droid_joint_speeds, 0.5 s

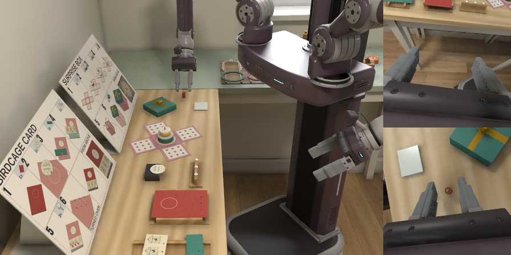R joints 67 45 28 106 55 37 2, 257 -371 842, 33 49 -81, 83 -56 0, 39. L joints 81 42 18 123 66 54 -6, 254 365 933, 68 -46 -58, -59 -81 -4, 94. Torso joints 742. Base. Camera 947 995 1592, -40 -75 -52, -88 48 -3

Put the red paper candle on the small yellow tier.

[-0.02, 0.07, 0.04, -0.06, 0.07, -0.03, -0.07, 0.59, 0.00, 0.00, 0.00, 0.00, 0.00, 0.00, 0.00, 0.00, 0.000, 0.000, 0.000, 0.000]
